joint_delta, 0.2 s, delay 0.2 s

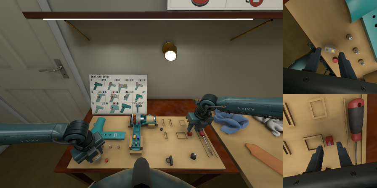R joints 98 58 -123 107 -94 64 47, 420 -295 802, 0 0 -100, 3 -100 0, 32. L joints 78 61 -108 134 -115 74 -56, 289 216 789, 0 0 -100, 73 -69 0, 40. Torso joints 353. Base. Head 0 38. Camera 115 0 1294, 79 0 -61, 0 -100 0

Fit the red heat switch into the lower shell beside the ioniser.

R501497494499500494506500 L505502503504508505499500 T496
